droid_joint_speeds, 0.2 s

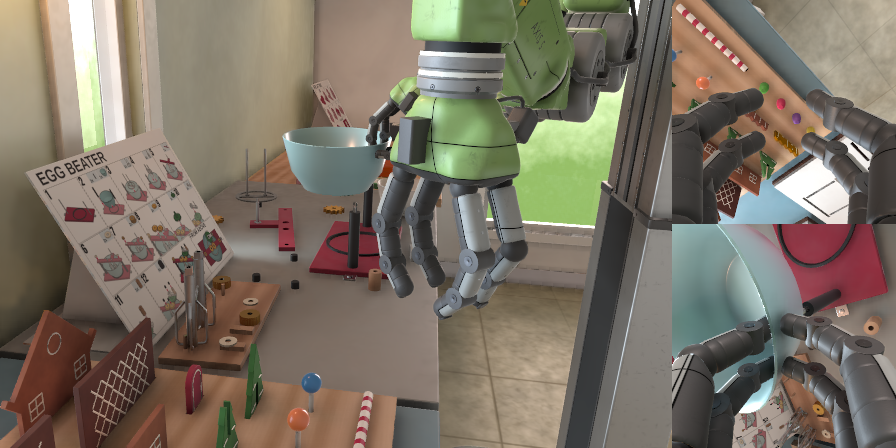R joints -60 -28 68 79 83 146 10, 380 34 1075, 51 -27 -82, -75 33 -58, 0, tips 18 -9 146, 18 5 145, -18 4 145, -18 -9 146. L joints 66 18 52 46 113 156 1, 289 668 1085, 0 0 -100, -70 72 0, 30, tips 19 23 146, 18 -23 146, -18 -22 146, -18 22 146. Torso joints 836. Base. Camera 313 1099 1269, 13 -94 -31, -99 -15 3

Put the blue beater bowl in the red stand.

[0.30, 0.27, -0.35, -0.44, -0.47, 0.59, 0.86, 1.00, 0.000, 0.000, 0.000, 0.000, 0.005, 0.005, 0.000, 0.000, 0.000, 0.000, 0.000, 0.000, 0.00, 0.02, -0.02, 0.00, 0.01, -0.01, 0.01, 0.77, 0.000, 0.000, 0.000, 0.000, 0.000, 0.000, 0.000, 0.000, 0.000, 0.000, 0.000, 0.000, 0.000, 0.000, 0.000, 0.00]
